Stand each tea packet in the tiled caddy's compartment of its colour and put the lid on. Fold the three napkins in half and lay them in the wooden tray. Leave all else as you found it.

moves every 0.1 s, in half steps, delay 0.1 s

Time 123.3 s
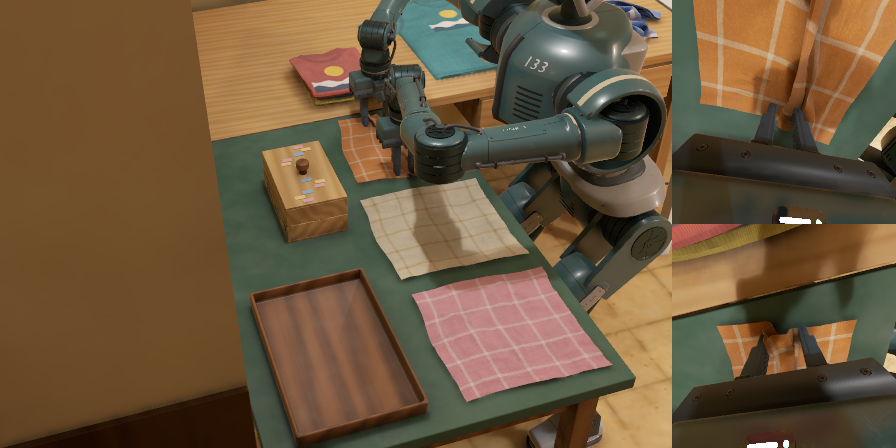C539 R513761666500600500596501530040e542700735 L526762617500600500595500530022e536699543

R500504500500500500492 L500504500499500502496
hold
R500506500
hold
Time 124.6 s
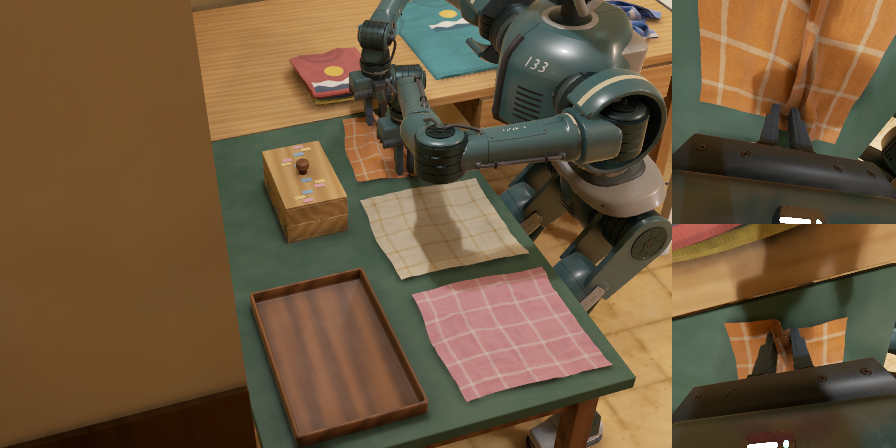C539 R513761666499600500596501529019e542700735 L526762617499600500595501530014e536699543

hold
L497506498
hold
R497504501500500500493 L497506498500500500493
R497504501500500500493 L497504498500500500493
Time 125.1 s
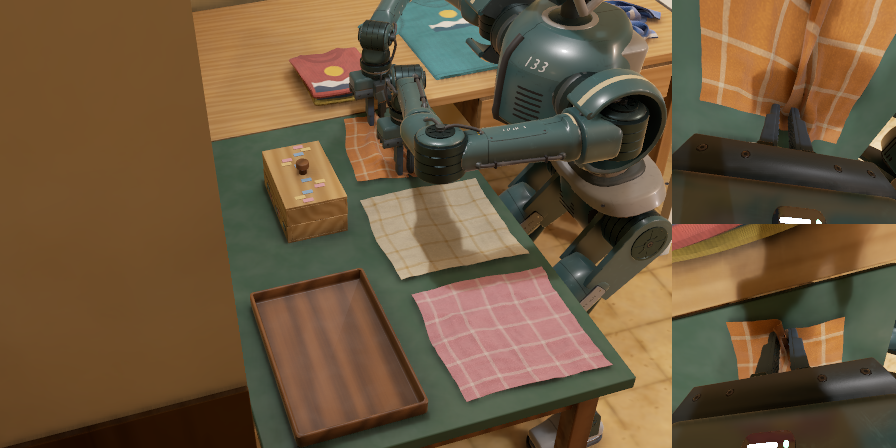C539 R514761666500600500596500529010e542700735 L526762617499600500595501530013e536699543

R497506501 L498506499500500500495
R500506500500500500495 L500506500
hold
hold
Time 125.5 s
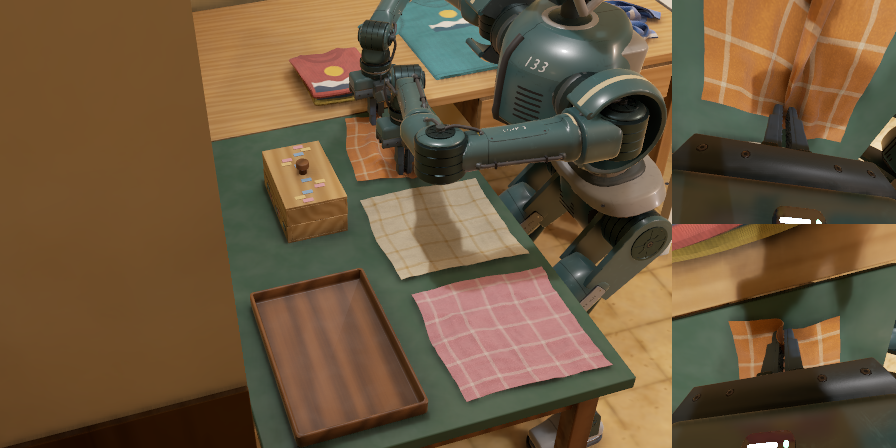C539 R513761666500600500596500529003e542700735 L526761617499600500595501530007e536699543

hold
R497504501
hold
R499506502
L500504500
hold
L500506500
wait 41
R499500502 L500500500
R499496502 L500494500
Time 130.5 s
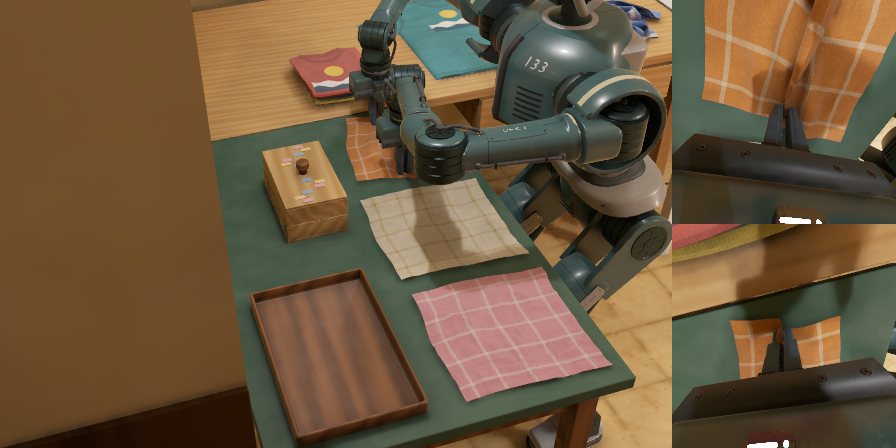C539 R513761666500600500596500529003e542700735 L526761617499600500595501530007e536699543

R498488499 L500484500
R498478499 L500476500497500501500
R500470500 L500466500497500501495
R500464500 L502458501
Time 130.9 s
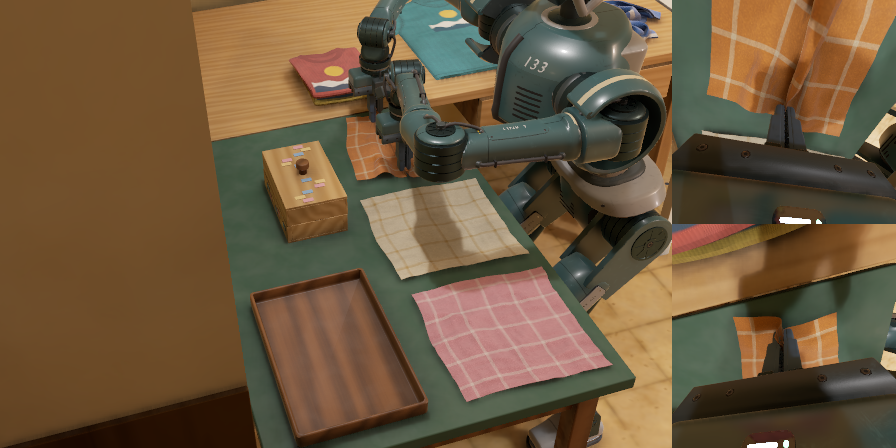C539 R513759666500600500596500529003e542699735 L526758617499600499595501530002e536698543

R498460499 L500452500
R497458498 L498448499
R495458497 L497446501
R491456495 L496446500
